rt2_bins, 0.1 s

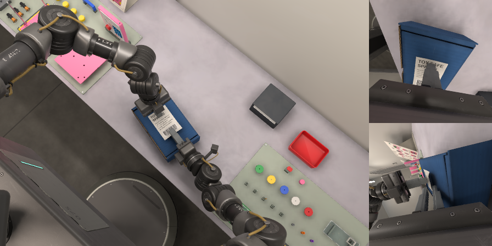R 435 -4 93, 24 92 -31, -8 -30 -95, 12. L 459 87 88, -5 -20 -98, 97 -25 0, 0. Base. Camera 262 -212 1222, 20 17 -97, 64 -77 -1

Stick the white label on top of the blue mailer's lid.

0 127 126 129 128 128 128 227 128 128 128 128 128 128 254 128 128 128
